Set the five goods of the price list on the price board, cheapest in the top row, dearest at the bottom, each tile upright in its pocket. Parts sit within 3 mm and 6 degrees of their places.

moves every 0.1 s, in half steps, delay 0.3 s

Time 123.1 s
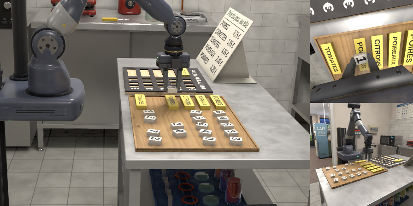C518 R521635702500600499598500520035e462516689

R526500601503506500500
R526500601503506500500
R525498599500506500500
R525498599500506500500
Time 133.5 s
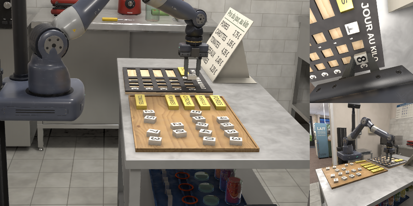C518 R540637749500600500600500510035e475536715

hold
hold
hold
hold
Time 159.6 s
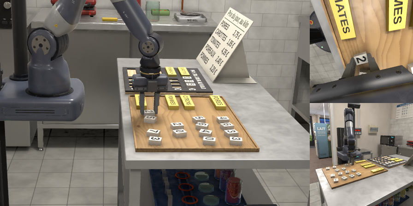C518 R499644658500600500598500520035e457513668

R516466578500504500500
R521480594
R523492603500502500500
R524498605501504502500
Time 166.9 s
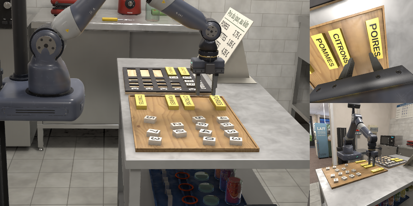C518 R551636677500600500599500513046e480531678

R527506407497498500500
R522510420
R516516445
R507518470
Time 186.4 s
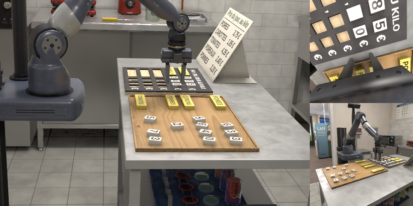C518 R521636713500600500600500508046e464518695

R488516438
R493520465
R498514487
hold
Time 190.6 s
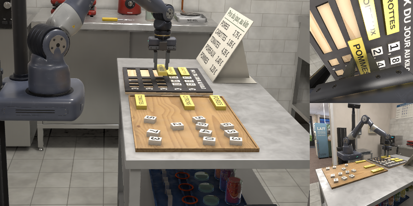C518 R510634771500600499600500507035e459529726

R492522549
R496524521
R498514504
hold
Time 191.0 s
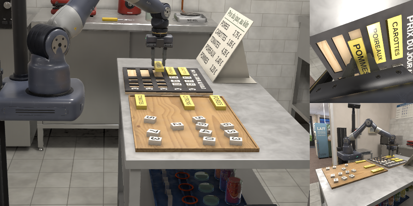C518 R508638790500600499600500507035e460538735

hold
R500500497
R502502499
R500506500
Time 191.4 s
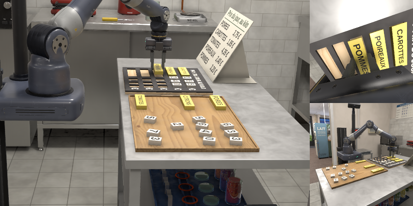C518 R508640792500600500600500507035e460539736

R499508498
R499510498
R499510498
R499508498
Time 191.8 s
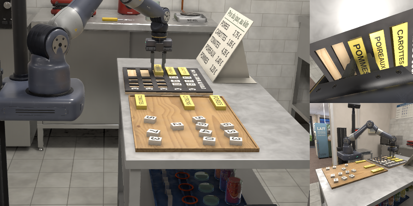C518 R508642792500600500600500507035e461540737

R499506498
hold
hold
R499498498
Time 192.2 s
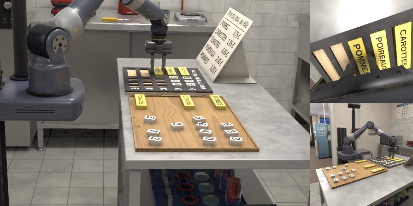C518 R508644792500600500600500507035e461541737

hold
hold
hold
R499498498500500500511
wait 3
R500492497
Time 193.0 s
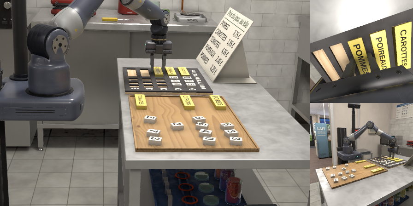C518 R508644792500600499600500507046e461541737

R501480494
R504468482
R511464454501498502500
R521470429501496502500
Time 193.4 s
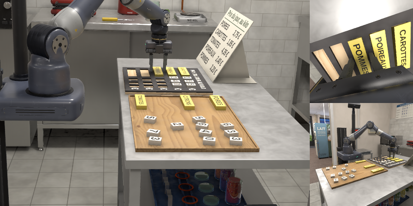C518 R508642792500600500600500507046e461540737

R528480411500496500500
R531490401499494498500
R530494397
R531498396500496500500
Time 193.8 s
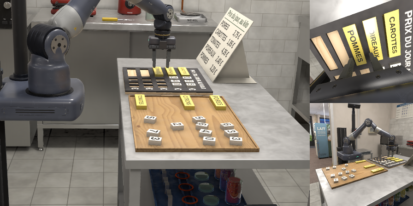C518 R513636778500600500600500509046e461532728

R531498396500494500500
R533498397
R533498397499496498500
R531498396499494498500
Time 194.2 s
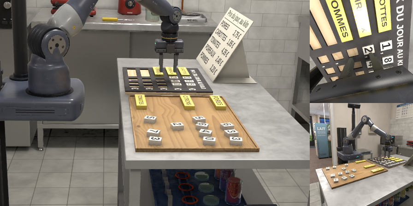C518 R520636756500600500599500514046e464527717

R530498397
R531498396500496500500
R533498397500494500500
R531500396
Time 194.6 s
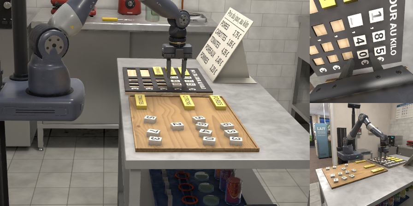C518 R526636734500600500599500517046e467524706

R531498399497496500500
R531498396497496500500
R531498396500494500500
R531500399
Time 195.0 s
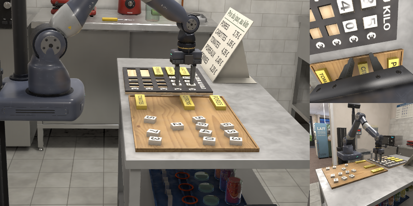C518 R534636712500600500598500520046e470523695

R531498399499496498500
R531498399499494498500
R531500396
R531500399500496500500
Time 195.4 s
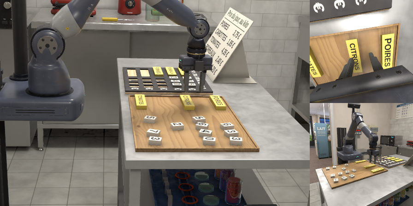C518 R541636690500600500597500524046e474525684

R531498399499494498500
R530498397
R531498399497496500500
R531498399498494501500
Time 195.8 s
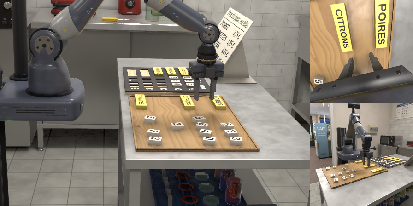C518 R548636664500600500596500528046e478529673

R531500399500494500500
R530500397
R530500397499496498500
R529502403499494498500
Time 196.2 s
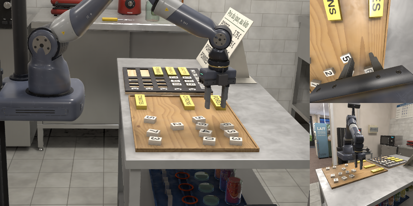C518 R555636642500600500595500532046e483536663

R526508412
R521514429500498500500
R513518455
R506518475499498498500
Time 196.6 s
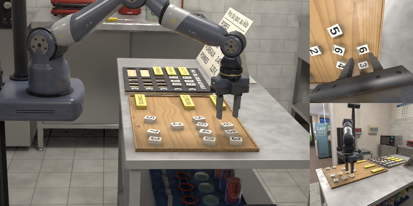C518 R561637624500600500594500534046e487547652

R501508492
hold
hold
hold
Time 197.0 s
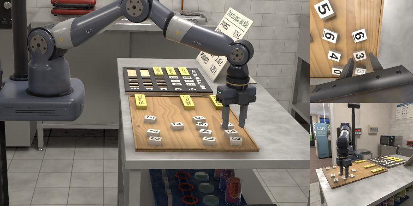C518 R563640617500600500593500536046e489554648

hold
hold
R498498504
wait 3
R493506500
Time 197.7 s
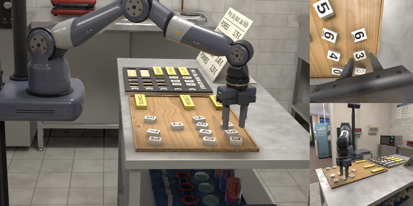C518 R563640618500600500593500535046e489553648

R488516501500502500500
R490520500
R496520501
R498512501
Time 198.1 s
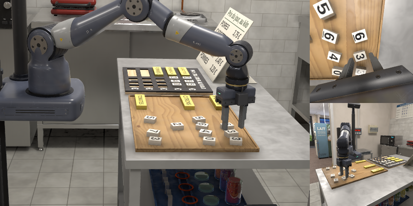C518 R562642618500600500594500535046e489553648

R498504501
hold
hold
R497498500500500500480
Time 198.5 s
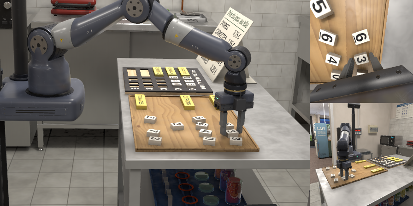C518 R562645618500600500594500535046e490554648

hold
hold
R500498500
hold
hold
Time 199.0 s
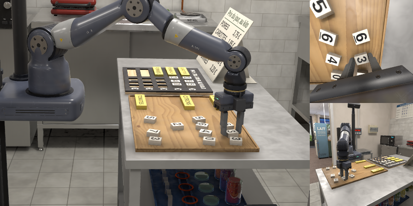C518 R562645618500600500594500535036e490554648

R498496501
R497482502
R494466509
R487456532500502500500
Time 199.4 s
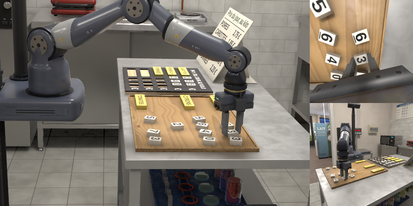C518 R562645618500600500594500535035e490554648

R476454561500504500500
R467464585500504500500
R462480599500506500500
R461492605501506502500
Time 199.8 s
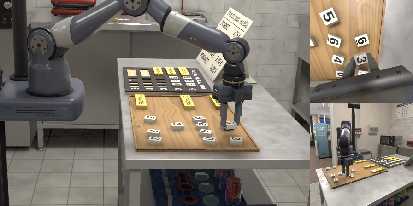C518 R559637625500600500594500533035e486545652

R460496606501506502500
R460496606500506500500
R460498603500504500500
R460498606501506502500
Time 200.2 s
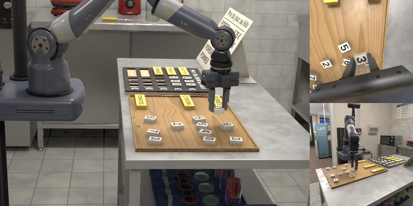C518 R551635650500600500596500529035e481533664

R460498606503506500500
R461498605502506499500
R460498603500506500500
R460498603501504502500
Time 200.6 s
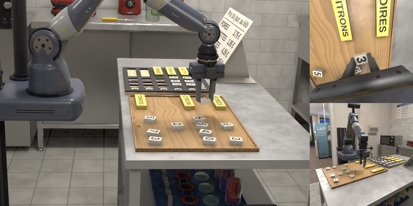C518 R543634670500600500597500525035e475526675

R460498603501504502500
R461500605501506502500
R461498605502506499500
R460498603502506499500
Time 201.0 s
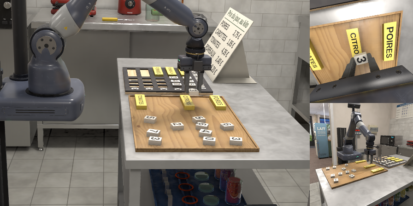C518 R535634693500600499598500521035e470522686

R459498604501506502500
R461498605501504502500
R461500605503504500500
R460500603502506499500
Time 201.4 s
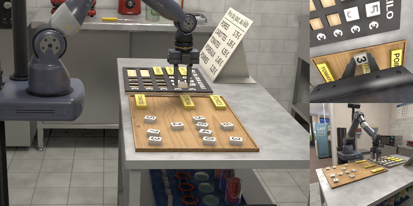C518 R527634716500600499599500517035e466520697

R460498603500506500500
R460498603501506502500
R460502603501506502500
R465510592
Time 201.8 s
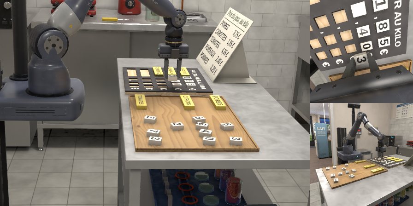C518 R518634742500600499599500512035e462521708

R469516581502504499500
R478524554
R489526526503502500500
R498516507
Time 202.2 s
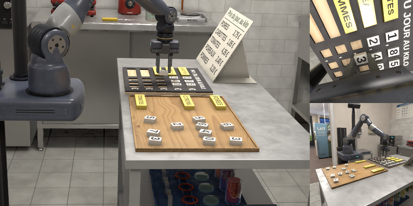C518 R511637760500600499600500509035e460525719

R499504498
hold
hold
hold
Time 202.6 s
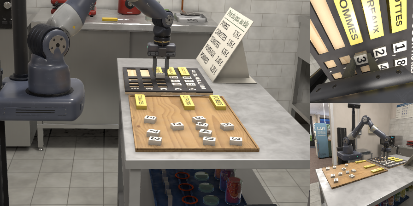C518 R510640764500600500600500508035e461527721

hold
hold
R499500496
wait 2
R499498498
hold
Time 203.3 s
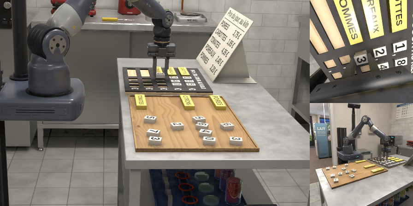C518 R510641763500600500600500508035e461527721

R499500498
R500504500
R500508500
R499508498
R499508498
R499510498
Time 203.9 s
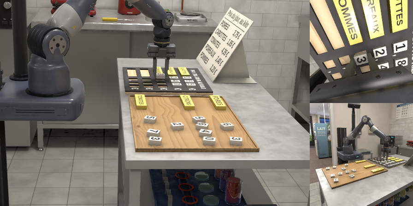C518 R510642764500600500600500508035e462528722

R499510498
hold
hold
R499500498500500500511
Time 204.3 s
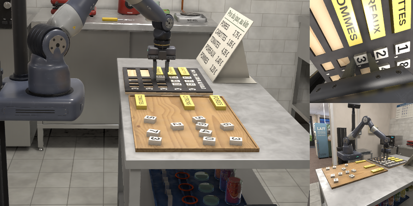C518 R510644764500600500600500508035e462529722

hold
hold
hold
hold
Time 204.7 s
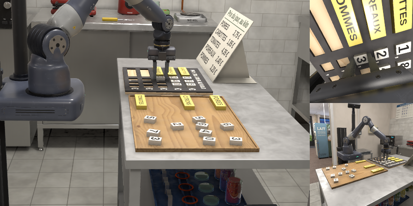C518 R510644764500600500600500508044e462529723

R499484496
R500468490
R502462466
R504466439500498500500
R506476415500496500500
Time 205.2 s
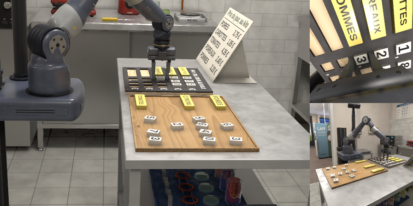C518 R511642763500600500600500508046e461527721

R507484400500494500500
R507492394
R507498394499496498500
R509500393497494500500
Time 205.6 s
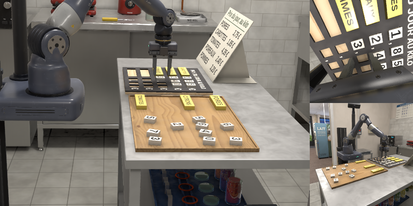C518 R512636749500600500599500510046e460520711

R507498394498494501500
R508498391500496500500
R509498393499496498500
R509498396499496498500
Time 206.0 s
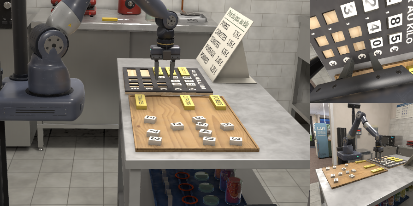C518 R514636726500600500599500514046e460516700

R507498394500494500500
R507500394
R507500394497496500500
R507498394497494500500
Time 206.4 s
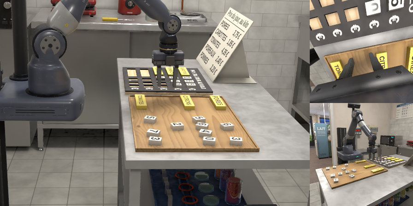C518 R515636700500600501598500518046e460514689

R509498396
R509500396499496498500
R509500393499494498500
R507500394
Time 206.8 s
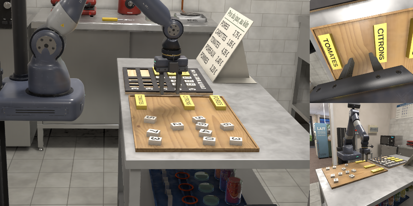C518 R517636680500600500598500521046e461514679

R509500396498496501500
R509500396498494501500
R507502397
R506504402499496498500
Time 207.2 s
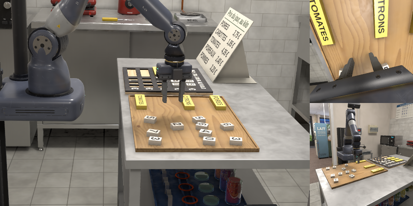C518 R519636657500600501597500524046e462516668

R506510415499496498500
R505516441
R502520466498498501500
R499512486
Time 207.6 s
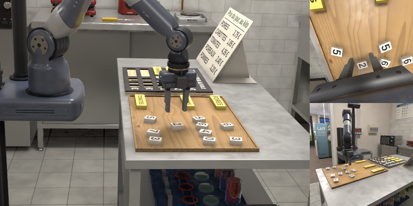C518 R521637634500600501596500528046e464520657

hold
R498498501499500498500
hold
hold
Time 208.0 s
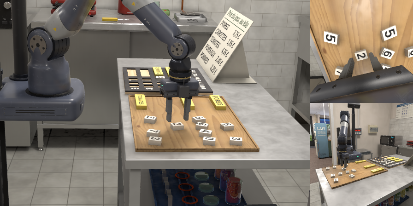C518 R521640629499600500596501529046e466522655

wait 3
R500500503
hold
hold
R497498500
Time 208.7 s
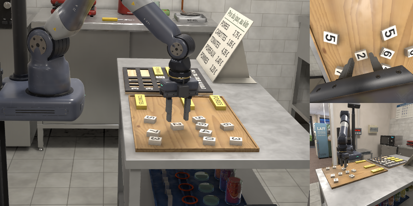C518 R521640629500600500596500529046e466522655

hold
R497502500
R497512500
R497518500
R498522501
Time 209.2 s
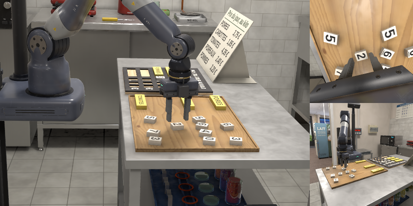C518 R521641629500600500596500529046e466522655

R498518501
R498510501
hold
hold
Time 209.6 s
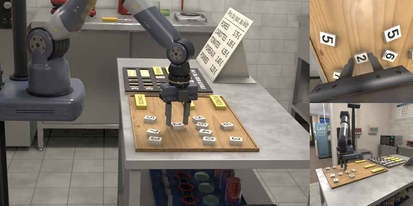C518 R521645630500600500596500529046e468524654

R499498498500500500480
hold
hold
R498500501
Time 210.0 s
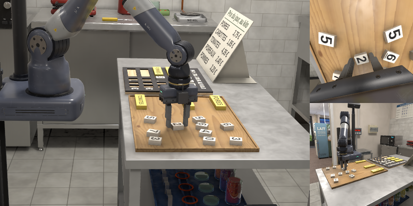C518 R521645629500600500596500529043e469524654

R498498501
R498486501
R499472506
R496460528500502500500
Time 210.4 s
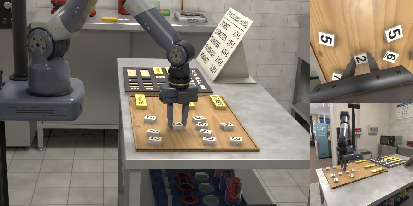C518 R521645629500600500596500529035e469524654

R493454553
R491462577500504500500
R491478594502506499500
R490490603502506499500
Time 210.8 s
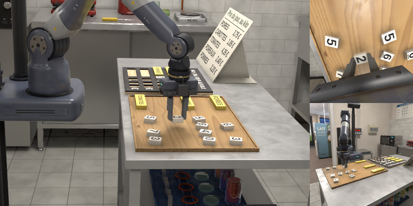C518 R520637635500600500596500528035e464519659

R490496606501506502500
R490498606501504502500
R490498606502504499500
R490500606502506499500
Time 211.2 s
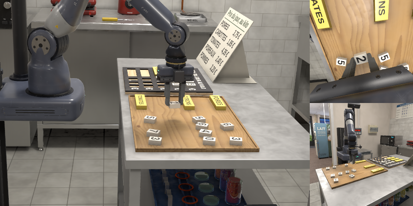C518 R518634660500600499597501524035e461515669

R491500604501506502500
R491498604501504502500
R489498604502504499500
R489500604502506499500
